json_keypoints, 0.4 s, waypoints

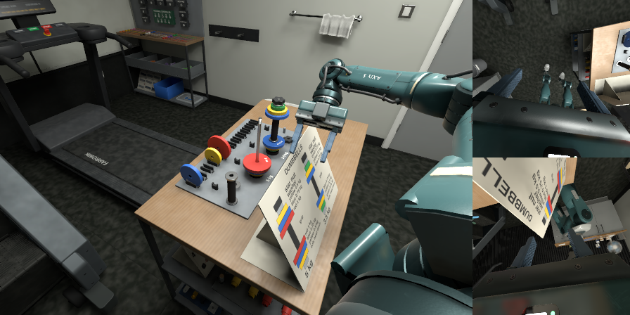R 356 -454 314, -31 67 -67, -91 -41 1, 64. L 547 180 496, 0 0 -100, 0 -100 0, 110. Base. Head -36 39. Camera 99 -50 658, 63 -46 -63, -59 -81 0
{"right": {"points": [393.7, -534.5, 394.6, 394.0, -436.8, 313.3, 318.0, -471.5, 314.2]}, "left": {"points": [547.2, 180.0, 615.8, 547.0, 115.0, 495.8, 547.1, 245.0, 495.8]}, "base": [0.0, 0.0, 0.000], "head": [-0.633, 0.677]}

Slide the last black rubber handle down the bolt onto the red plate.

{"right": {"points": [393.6, -534.8, 394.4, 393.9, -437.1, 313.2, 317.9, -471.8, 314.1]}, "left": {"points": [547.0, 179.7, 615.9, 546.9, 114.6, 496.0, 546.9, 244.6, 495.9]}, "base": [96.6, 54.6, -0.152]}
